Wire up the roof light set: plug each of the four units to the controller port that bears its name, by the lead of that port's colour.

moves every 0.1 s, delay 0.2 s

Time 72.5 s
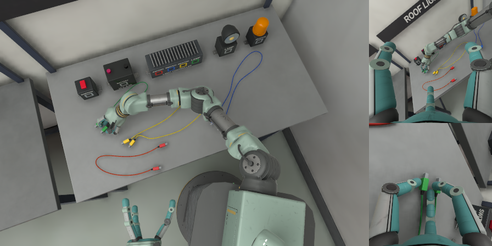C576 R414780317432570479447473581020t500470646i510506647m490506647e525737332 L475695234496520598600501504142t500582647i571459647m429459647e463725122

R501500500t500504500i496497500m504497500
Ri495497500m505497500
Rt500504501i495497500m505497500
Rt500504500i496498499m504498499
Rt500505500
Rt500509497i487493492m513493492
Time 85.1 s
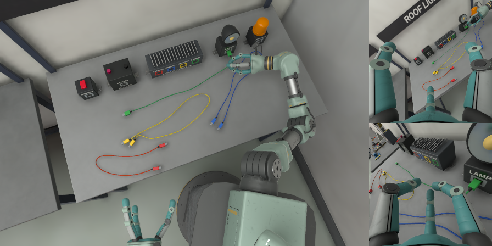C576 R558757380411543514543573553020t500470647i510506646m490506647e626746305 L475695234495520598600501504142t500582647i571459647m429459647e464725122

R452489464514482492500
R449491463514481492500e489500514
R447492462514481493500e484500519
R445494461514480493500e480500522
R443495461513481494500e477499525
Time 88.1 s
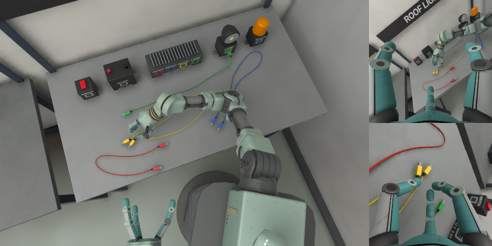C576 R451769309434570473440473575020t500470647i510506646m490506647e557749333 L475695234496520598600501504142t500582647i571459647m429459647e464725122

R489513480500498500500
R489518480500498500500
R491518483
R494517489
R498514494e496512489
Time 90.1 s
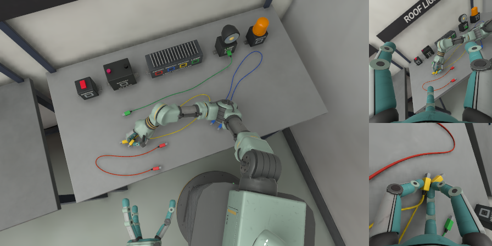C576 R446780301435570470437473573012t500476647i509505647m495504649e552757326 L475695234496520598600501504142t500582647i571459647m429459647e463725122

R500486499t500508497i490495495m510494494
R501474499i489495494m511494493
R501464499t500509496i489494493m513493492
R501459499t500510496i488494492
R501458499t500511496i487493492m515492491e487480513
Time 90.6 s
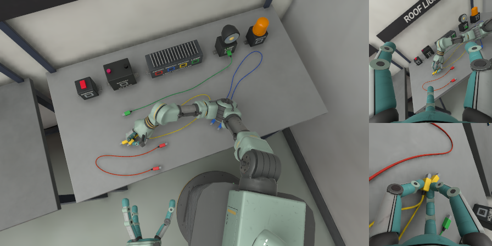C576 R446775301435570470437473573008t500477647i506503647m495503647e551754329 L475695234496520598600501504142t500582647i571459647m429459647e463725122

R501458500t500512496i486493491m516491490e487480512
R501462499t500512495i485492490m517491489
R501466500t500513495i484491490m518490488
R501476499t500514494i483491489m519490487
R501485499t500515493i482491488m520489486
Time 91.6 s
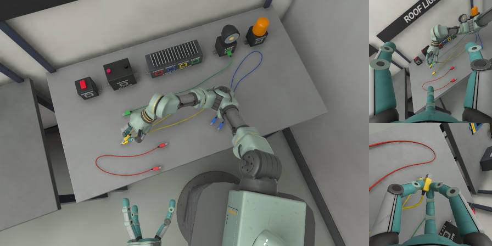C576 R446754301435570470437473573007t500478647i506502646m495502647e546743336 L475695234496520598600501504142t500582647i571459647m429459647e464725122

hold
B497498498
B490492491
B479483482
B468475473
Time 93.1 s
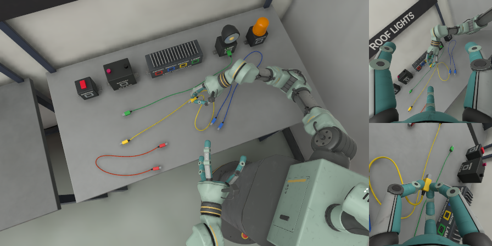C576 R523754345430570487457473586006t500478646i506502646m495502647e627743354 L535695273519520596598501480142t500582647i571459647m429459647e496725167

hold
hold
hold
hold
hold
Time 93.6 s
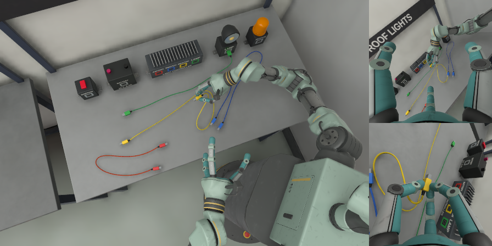C576 R523755346430571487457473586006t500478646i506502646m495502647e629743354 L534696274520519596598500479142t500582647i571459647m429459647e496725168

hold
hold
hold
hold
hold
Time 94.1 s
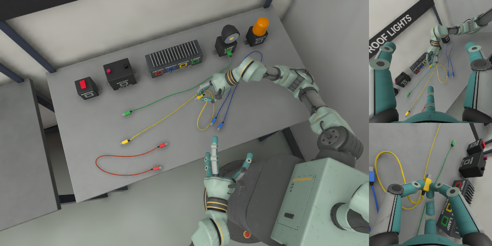C576 R525754346430570487457473586006t500478646i506502646m495502647e629743355 L536695274520520596598501479142t500582647i571459647m429459647e496725168

hold
R503497500496502502500
R505496502491504503500
R509494505486507505500
R512493506483509506500
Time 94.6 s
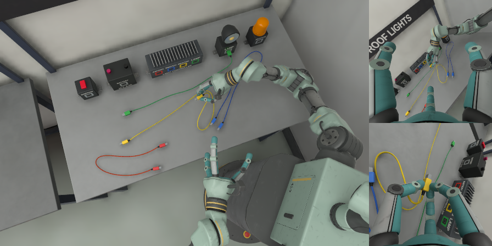C576 R525754346429569487459475587006t500478646i506502646m495502647e631744354 L536695274520520596598501479142t500582647i571459647m429459647e496725168

R515492508481510507500
R517492508480510507500e524509491
R518493510479511506500
R520493510479511506500
R522494511479511506500
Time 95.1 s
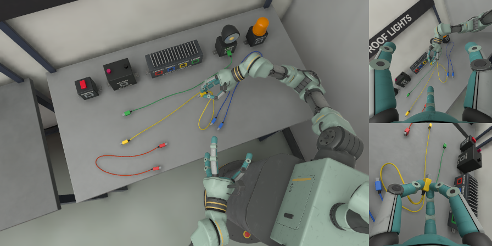C576 R530751349421558480472496596006t500478646i506502646m495502647e642746352 L536695274520520596598501479142t500582647i571459647m429459647e496725168

R524494512480511506500
R527495514480512506500e528510484
R529496515480512505500e527510483
R531497515480512505500e527510481
R532497516480512504500e527508481
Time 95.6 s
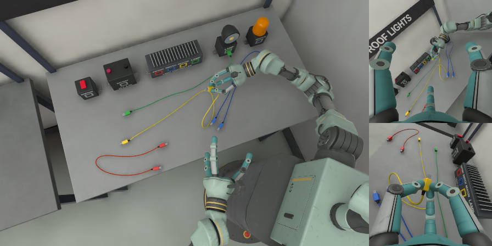C576 R540749355413544478488524596006t500478646i506502646m495502647e654749345 L536695274520520596598501479142t500582647i571459647m429459647e496725168

R534498517480512504500
R535498519480513504500
R537499520480513504500
R539500520480513504500
R541502522480513504500e524506477
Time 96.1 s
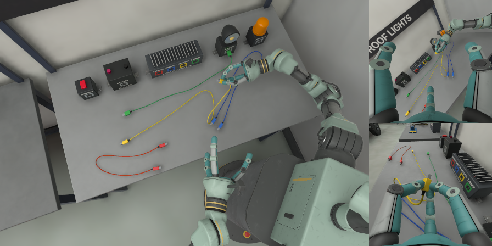C576 R554748363407532483502551586006t500478646i506502646m495502647e667752337 L536695274520520596598501479142t500582647i571459647m429459647e496725168

R542503523481514504500e523506477
R543504524481514503500e522505477
R544506525481515503500
R545508526482515503500
R545510527482516503500
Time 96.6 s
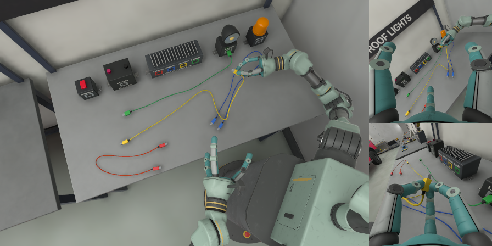C576 R571750373403523495514574566006t500478646i506502646m495502647e677754327 L536695274520520596598501479142t500582647i571459647m429459647e496725168

R546512528483516502500
R546514529483516502500
R545518530484517502500
R543521531484518503500e507504484
R541525531485519503500e502507485
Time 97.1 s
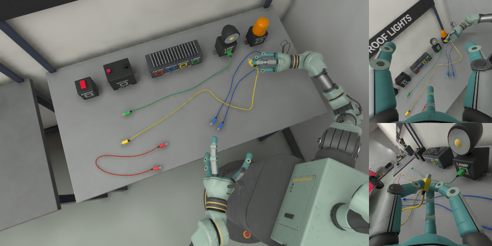C576 R591755386403520512523589540006t500478646i506502646m495502647e685753318 L536695274520520596598501479142t500582647i571459647m429459647e496725168

R539529531486520503500
R534533532487520503500
R530537531488520504500
R521535526491518503500
R514530519494514502500t500519491i477487482m525486480
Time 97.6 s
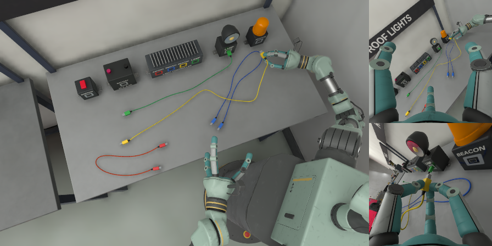C576 R607767400408520534526596513006t500478646i506502646m495502647e684757313 L536695274520520596598501479142t500582647i571459647m429459647e497725168

R507517511497509501500
Rt500518491i478488483m524487481
hold
hold
hold
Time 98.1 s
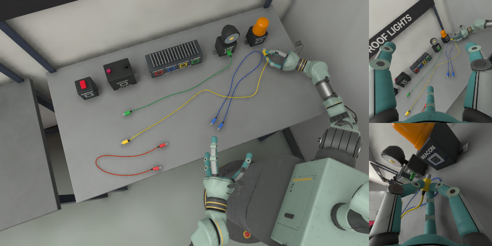C576 R612777407414520547524597501006t500478646i506502646m495502647e681761312 L536695274520520596598501479142t500582647i571459647m429459647e497725168

R497499507499500500500
R494500516498499500500
R491500523
R492500523498499500500
R493499518
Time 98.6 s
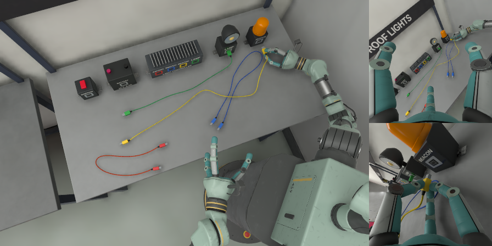C576 R611778412414521546524597500006t500478646i506502646m495502647e679760316 L536695274520520596598501479142t500582647i571459647m429459647e497725168

R496498513
R497498508
R498497506
R498498504
R498498504
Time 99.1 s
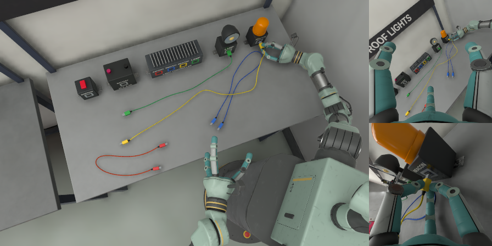C576 R609778418414522545524597499006t500478646i506502646m495502647e675758323 L536695274520520596598501479142t500582647i571459647m429459647e497725168

R499498504
R499498504t500519491i477487482m525486480
R499498503t500521490i474486479m528484477
R499498502t500524487i472484475m530483473
Rt500525487i471484474m531482472
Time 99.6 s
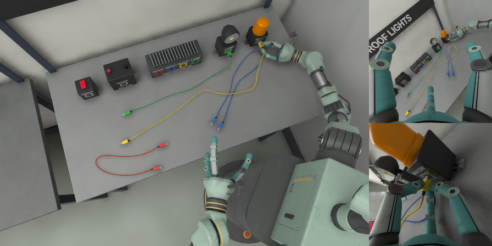C576 R608778419414522545524597499006t500478646i505502646m495502647e674758324 L536695274520520596598501479142t500582647i571459647m429459647e497725168

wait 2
R498498503
R496498505
R495498507
R494498507
hold
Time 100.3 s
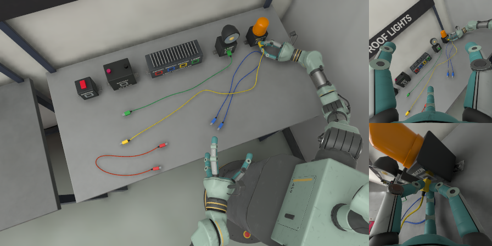C576 R608778420414522545524597499006t500479646i505502646m495502647e673758325 L536695274520520596598501479142t500582647i571459647m429459647e496725168

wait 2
R499498501
R501498499
R502498498
R502498496
hold
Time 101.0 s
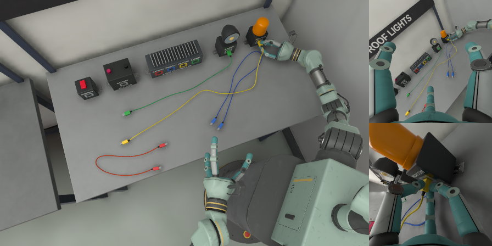C576 R607778421414522545524597499006t500479646i505502646m495502647e673758326 L536695274520520596598501479142t500582647i571459647m429459647e497725168

Rt500522489i473485478m529484475
Rt500519491i477488482m525486480
Rt500521489i474486479m528485476
Rt500523488i472484476m530483473
Rt500525487i471484474m531482471
Rt500488500i505504501m499501498
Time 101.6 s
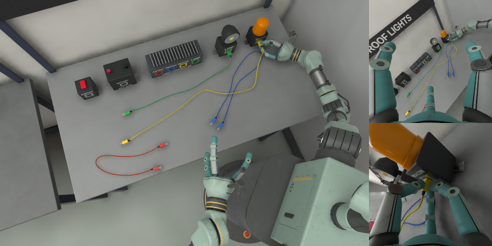C576 R607778421414522546524597499006t500479646i505502646m495502647e673758325 L536695274520520596598501479142t500582647i571459647m429459647e497725168

Rt500488499m494504500
Rt500489498
Rt500493500
Rt500501501
Rt500503502
hold
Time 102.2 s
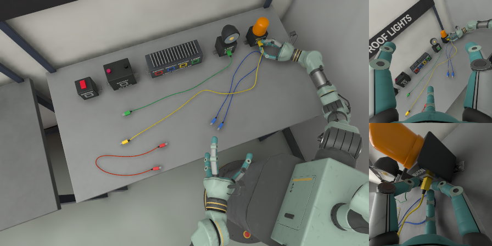C576 R608778420414522546524597499023t500466645i510506647m490506647e674758325 L536695274520520596598501479142t500582647i571459647m429459647e497725168

hold
Rt500501500
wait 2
R513497493
R523494486
R527483479504497498500
R522471475508493495500
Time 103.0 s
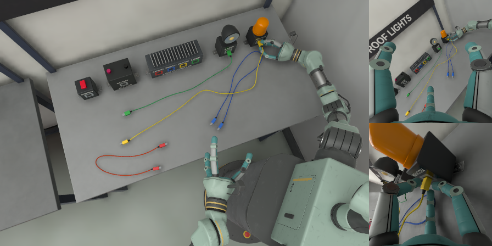C576 R609778419414522546524597499021t500470646i510506647m489506647e676757323 L536695274520520596598501479142t500582647i571459647m429459647e497725168

R513467475512490491500
R506470477514488489500
R500475479515487489500e513489499
R497478480515486489500e509490502
R495480479515485489500
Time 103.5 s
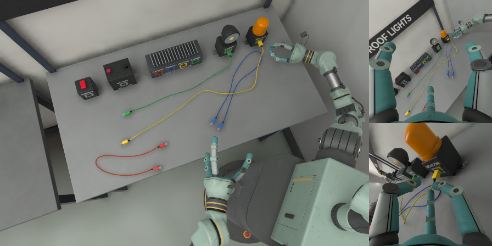C576 R616768410411526539533593515021t500470646i510506647m489506647e686752318 L536695274520520596598501479142t500582647i571459647m429459647e497725168

R494481478515485489500
R492483476515484489500
R490484475515484490500
R487484474514484490500
R485485474514483491500
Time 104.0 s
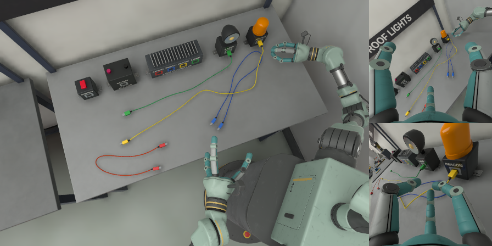C576 R614760400409533526542580542021t500470646i510506647m489506647e690747319 L536695274520520596598501479142t500582647i571459647m429459647e496725168

R483486472514483491500
R481488471513482491500
R479489470513482491500
R478490469513482492500e498492511
R477492468513482493500e496494511
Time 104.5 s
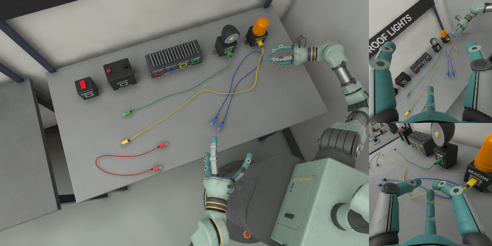C576 R606755389410543511538563567021t500470646i510506647m489506647e692742322 L536695274520520596598501479142t500582647i571459647m429459647e497725168

R475493468513481493500e495494513
R474495467512481493500e494493515
R473496466512481494500
R472497465512481495500
R471498465513480495500
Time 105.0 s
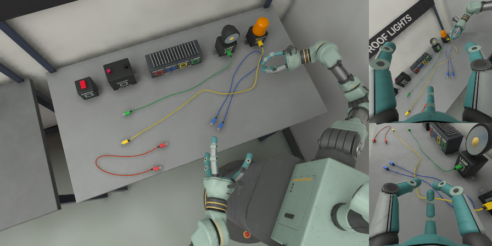C576 R596753375415552496523545586021t500470646i510506647m489506647e691739327 L536695274520520596598501479142t500582647i571459647m429459647e496725168

R470499465513480496500
R470501466513480496500
R470502466512480497500
R470503466512480498500e479496523
R470505466512480499500e477497522
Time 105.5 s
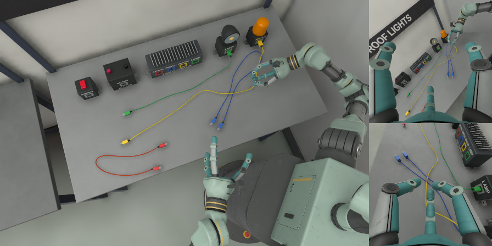C576 R583754361422560483499527596021t500470646i510506647m489506647e686736336 L536695274520520596598501479142t500582647i571459647m429459647e496725168

R471507466513480499500e476498521
R472508467513480500500
R473509467513480501500
R474511469513481502500
R475512470514481503500
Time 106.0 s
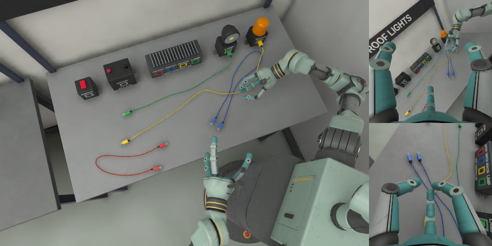C576 R570757347430566472471509595021t500470646i510506647m489506647e676735345 L536695274520520596598501479142t500582647i571459647m429459647e496725168

R477513472514481503500e472509511
R478514473514482504500
R481515475514482505500
R483516477514483506500
R487514481513486506500
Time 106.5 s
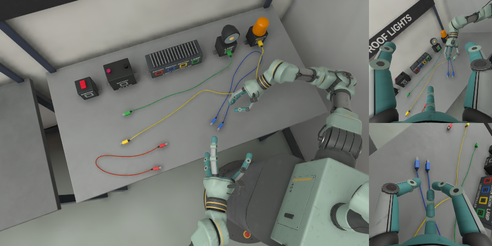C576 R559764335436570467446489583021t500470646i510506647m489506647e665738349 L536695274520520596598501479142t500582647i571459647m429459647e496725168

R491511485510489505500
R495506491
R499502495503497501500
R500500498
hold
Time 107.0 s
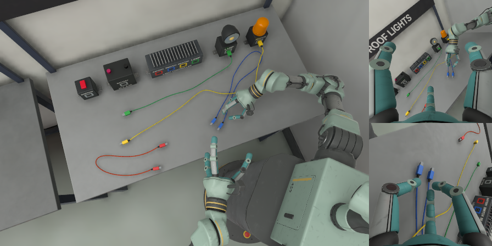C576 R555769329437570467434474570021t500470646i510506647m489506647e660744347 L536695274520520596598501479142t500582647i571459647m429459647e496725168

hold
hold
R497502492500502500500
R493507484500504500500e491518491
R489513478500505500500
R489517477500505500500
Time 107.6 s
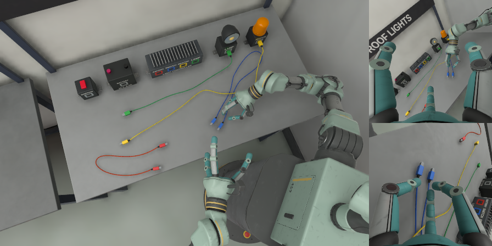C576 R554770328437571468434473570021t500470646i510506647m489506647e659746346 L536695274520520596598501479142t500582647i571459647m429459647e496725168

R491518482500504501500
R494517488500503501500
R498515493500502500500
R500512497
hold
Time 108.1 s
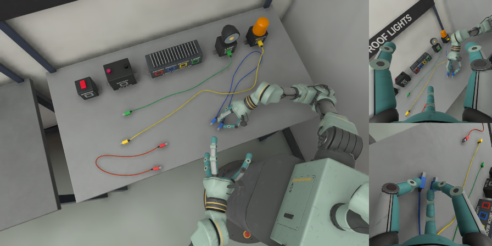C576 R550777321435570472439473574021t500470646i510506647m489506647e656755340 L536695274520520596598501479142t500582647i571459647m429459647e496725168

R501503499
hold
hold
hold
R501499499t500504500i496497500m504497500
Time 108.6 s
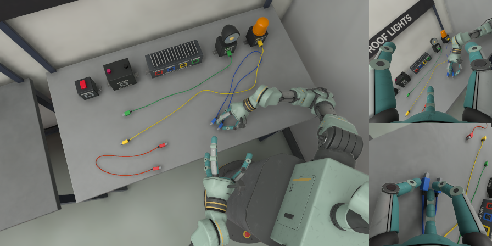C576 R550780320435571472439473575021t500470646i510506647m489506647e656756338 L536695274520520596598501479142t500582647i571459647m429459647e496725168

Rt500505500i495497500m505497500
Rt500505500m505497499
R500499500t500505500i496498499m505497499
Rt500502500
Rt500509497i487493492m513493492
R501496499t500518491i476487481m523487481
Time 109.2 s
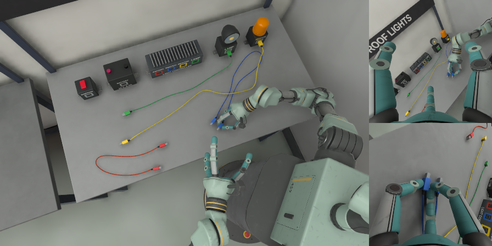C576 R550780320435571472439473575011t500475647i507503647m493504648e656756338 L536695274520520596598501479142t500582647i571459647m429459647e496725168

R501491499t500525487i469483472m531483472
R501479499i470484473m530484473e495493509
R501469499
R501462499
R501459499
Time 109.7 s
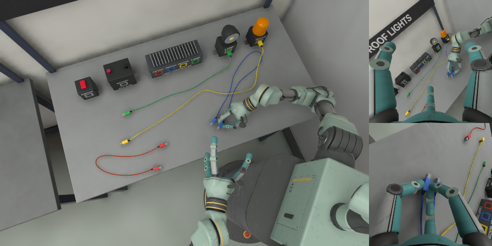C576 R550775320435571472439473575006t500478646i505501646m495502646e655754341 L536695274520520596598501479142t500582647i571459647m429459647e496725168

R500459499
R500460499e489476522
R501464499
R501470499
R501481499
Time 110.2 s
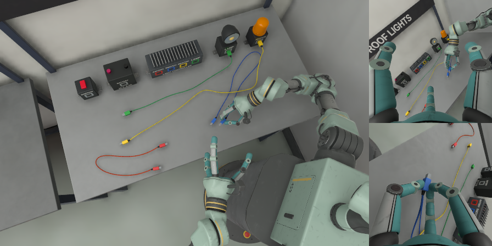C576 R550759320435571472439473575006t500478646i505501646m495502646e652743351 L536695274520520596598501479142t500582647i571459647m429459647e496725168

hold
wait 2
R501498499
hold
B501502499
B505507495
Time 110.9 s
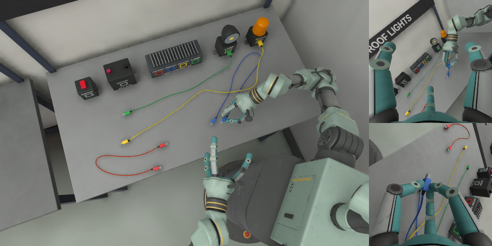C576 R550754321435571472439473575006t500478646i505501646m495502646e651740354 L536695274520520596598501479142t500582647i571459647m429459647e496725168

B511514490
B517521485
B522528480
B527535475
B531540471
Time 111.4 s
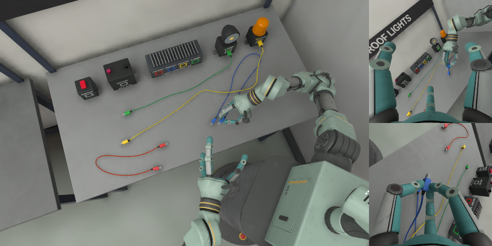C576 R545754319434570475442473577006t500478646i505501646m495502646e646740347 L529695273524520595597501475142t500582647i571459647m429459647e485725168

B535545467
B539548464
B542551462
B543553461
B544555460
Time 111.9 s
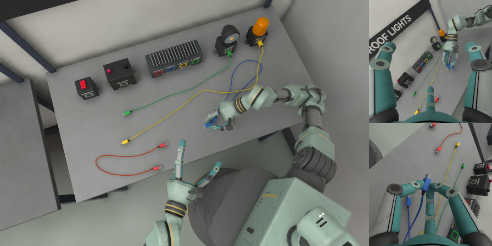C576 R528754314431570483452473584006t500478646i505501646m495502646e633740330 L507695270536520591593501463142t500582647i571459647m429459647e450725172

B545555460
B544554460
B542553461
B540550463
B537546467
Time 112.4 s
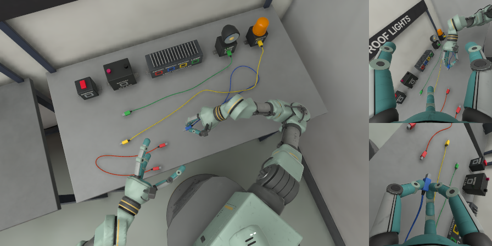C576 R508754311430571494465473590006t500478646i505501646m495502646e614740311 L480695271549520585587501450142t500582647i571459647m429459647e410725183

B533541470
B528536474
B523530478
B518524483
B513517488
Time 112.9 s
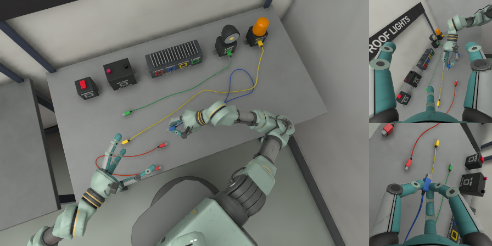C576 R493754311429571501475473593006t500478646i505501646m495502646e599739299 L461696274558519579581500441142t500582647i571459647m429459647e382725194

B507509493
hold
hold
hold
hold
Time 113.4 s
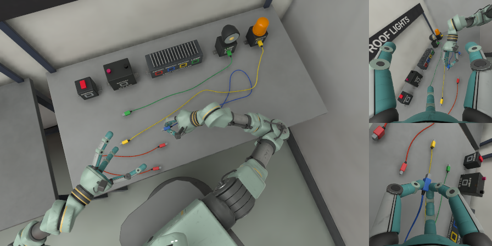C576 R490754311429571503477473594006t500478646i505501646m495502646e596739297 L457695275560520578579501439142t500582647i571459647m429459647e376725197

hold
hold
hold
hold
hold
